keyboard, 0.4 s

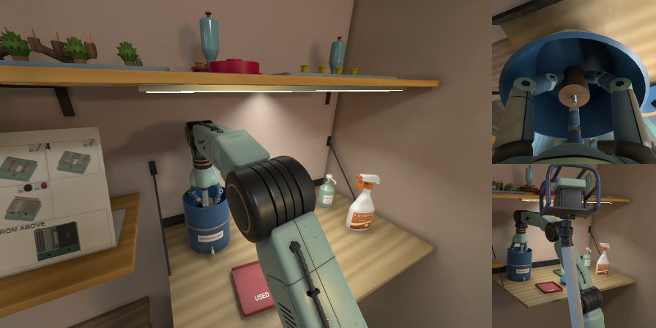R -133 372 541, 0 100 1, 94 0 -34, 37, tips 0 -26 147, 23 13 147, -24 14 147. Base. Head -50 22. Camera 510, 0 37 93, 100 0 0

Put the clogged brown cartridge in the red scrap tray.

> r6 x18 thumb 0 23 -12 index -27 -15 -17 middle 27 -15 -19
